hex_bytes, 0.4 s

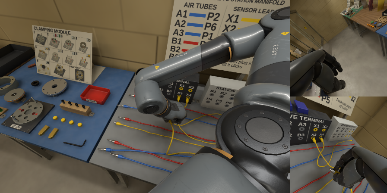R 99 479 308, -4 100 7, 96 2 27, 7, tips 17 36 123, 25 59 124, 6 60 124, -14 43 56. L -542 102 -218, -1 100 0, 99 1 -14, 22, tips 16 -28 124, 25 -66 124, 6 -66 124, -13 -40 66. Base. Head -35 48. Camera 612, 0 74 67, 100 0 0

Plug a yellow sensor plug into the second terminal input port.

8E3AF58717A37F7B88FEF800800800800800800800800800800800800800800800800800800C4E800800800800800800800800800800800800800800800800800
